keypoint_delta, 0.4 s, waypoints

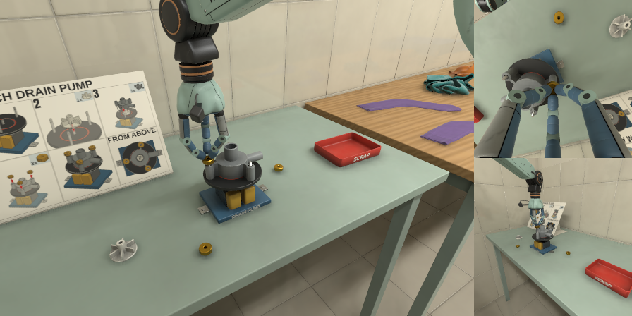R -76 268 490, 1 100 0, -90 1 44, 9, tips 0 -12 147, 11 6 147, -11 6 147. Camera 422, -2 51 86, 100 5 0

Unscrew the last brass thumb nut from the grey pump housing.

R500511500499500508503500489t500500500i500500500m500500500
